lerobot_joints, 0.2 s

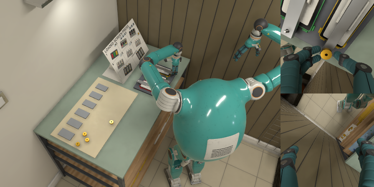R joints -20 109 65 122 -55 106 137, 267 -350 1153, 0 0 -100, 0 100 0, 126, tips 0 -75 146, 12 74 147, -12 74 147. L joints 89 29 -76 76 -97 83 52, 508 15 860, 0 0 -100, 97 -23 0, 28, tips 0 23 145, 12 -22 147, -12 -22 147. Torso joints 471. Base. Camera -711 571 2262, 60 -15 -79, -23 -97 0
{"right_j1.pos": -19.8, "right_j2.pos": 109.5, "right_j3.pos": 65.4, "right_j4.pos": 121.8, "right_j5.pos": -55.2, "right_j6.pos": 106.0, "right_j7.pos": 137.2, "right_grip.pos": 100, "right_thumb_x.pos": 0.0, "right_thumb_y.pos": -74.9, "right_thumb_z.pos": 145.6, "right_index_x.pos": 11.5, "right_index_y.pos": 73.6, "right_index_z.pos": 146.7, "right_middle_x.pos": -11.5, "right_middle_y.pos": 73.6, "right_middle_z.pos": 146.7, "left_j1.pos": 89.1, "left_j2.pos": 28.7, "left_j3.pos": -75.6, "left_j4.pos": 76.1, "left_j5.pos": -97.4, "left_j6.pos": 83.4, "left_j7.pos": 52.4, "left_grip.pos": 22, "left_thumb_x.pos": 0.0, "left_thumb_y.pos": 22.9, "left_thumb_z.pos": 145.3, "left_index_x.pos": 11.5, "left_index_y.pos": -22.4, "left_index_z.pos": 146.8, "left_middle_x.pos": -11.5, "left_middle_y.pos": -21.8, "left_middle_z.pos": 146.7, "t1.pos": 471.4, "forward.pos": 0.0, "left.pos": 0.0, "turn_left.pos": 0.0}

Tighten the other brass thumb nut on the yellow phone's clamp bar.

{"right_j1.pos": -19.8, "right_j2.pos": 109.4, "right_j3.pos": 65.4, "right_j4.pos": 121.8, "right_j5.pos": -55.2, "right_j6.pos": 106.0, "right_j7.pos": 137.2, "right_grip.pos": 100, "right_thumb_x.pos": 0.0, "right_thumb_y.pos": -74.9, "right_thumb_z.pos": 145.6, "right_index_x.pos": 11.5, "right_index_y.pos": 73.6, "right_index_z.pos": 146.8, "right_middle_x.pos": -11.5, "right_middle_y.pos": 73.6, "right_middle_z.pos": 146.8, "left_j1.pos": 88.5, "left_j2.pos": 28.6, "left_j3.pos": -74.5, "left_j4.pos": 76.1, "left_j5.pos": -98.1, "left_j6.pos": 84.2, "left_j7.pos": 80.7, "left_grip.pos": 22, "left_thumb_x.pos": 0.0, "left_thumb_y.pos": 22.6, "left_thumb_z.pos": 145.5, "left_index_x.pos": 11.5, "left_index_y.pos": -22.7, "left_index_z.pos": 146.8, "left_middle_x.pos": -11.5, "left_middle_y.pos": -21.5, "left_middle_z.pos": 147.1, "t1.pos": 471.4, "forward.pos": 0.0, "left.pos": -0.1, "turn_left.pos": 0.0}
